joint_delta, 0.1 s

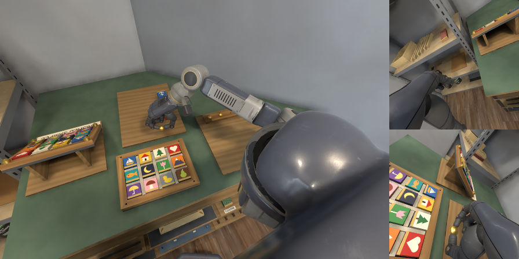R joints 70 64 -77 93 86 -70 -36, 494 -265 87, 3 4 -100, 63 77 4, 6, tips 18 32 106, 18 61 108, 6 44 65, -11 43 57, -22 41 52. L joints 88 63 -54 126 68 -99 19, 373 341 204, 0 0 -100, -100 0 0, 96, tips 15 12 123, 21 -106 124, 4 -106 125, -13 -107 122, -28 -104 102. Torso joints 582. Base. Head -43 49. Camera 90 -53 591, 48 -45 -76, -68 -73 0

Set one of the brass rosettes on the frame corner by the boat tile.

R403511499486494515524496t500502498i500496498m500500500r500500500l500500500 L499502502499502499501500 T499 B500500500 E501500
